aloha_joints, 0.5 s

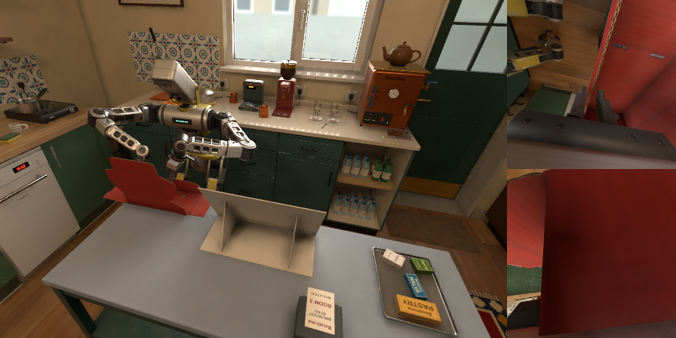R joints 104 25 -119 113 -138 68 -75, 517 -79 58, 72 0 -70, 0 100 0, 2. L joints 82 42 -74 112 -84 83 -21, 403 80 111, 0 -35 -94, 100 -1 1, 19. Torso joints 340. Base. Camera 1271 668 800, -82 -18 -54, -23 97 3
[1.430, 0.738, -1.290, 1.955, -1.474, 1.449, -0.372, 0.18, 1.807, 0.445, -2.081, 1.976, -2.402, 1.188, -1.301, 0.02, 0.340, 0.000, 0.000, 0.000]

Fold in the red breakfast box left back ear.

[1.295, 1.062, -1.087, 1.825, -1.345, 1.279, -1.284, 0.00, 1.788, 0.440, -2.095, 1.982, -2.447, 1.198, -1.268, 0.00, 0.340, 0.000, 0.000, 0.000]
